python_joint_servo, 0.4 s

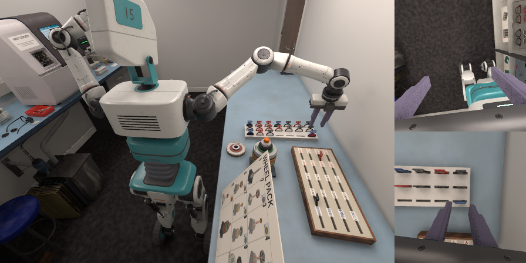R joints 123 41 97 68 67 76 80, 245 -753 112, 20 -2 -98, -9 -100 0, 36. L joints 161 28 -118 84 149 -109 50, 335 163 433, 0 0 -100, 0 -100 0, 128. Torso joints 390. Base. Camera -566 -377 700, 75 22 -62, 20 -97 -11
right.servo_j([2.139, 0.709, 1.690, 1.179, 1.169, 1.335, 1.404])
right.gripper.move(0.036)
left.servo_j([2.818, 0.487, -2.066, 1.470, 2.598, -1.898, 0.875])
left.gripper.move(0.128)
torso.move(0.390)
base.move(0.000, 0.000, 0.000)

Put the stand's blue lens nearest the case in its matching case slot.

right.servo_j([2.102, 0.752, 1.756, 1.130, 1.159, 1.317, 1.305])
